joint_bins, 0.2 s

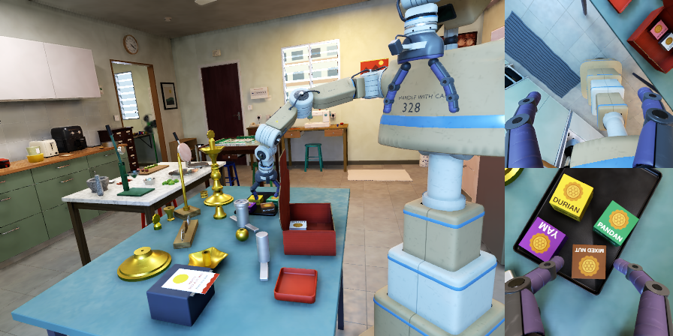R joints 85 26 -132 48 -72 8 -41, 421 -499 873, -16 -39 -91, -93 38 0, 67, tips 0 -42 146, 0 41 147. L joints 143 5 -120 84 -74 54 -107, 386 132 1232, 0 0 -100, 0 -100 0, 126, tips 0 75 146, 0 -74 147. Torso joints 581. Base. Camera 1018 524 1277, -46 -86 -23, -87 48 -9

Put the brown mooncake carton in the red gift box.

121 124 127 122 133 126 128 142 128 126 128 128 129 128 128 128 128 128 128 128 128 255 128 128 128 128 128 128 128 128 128 128
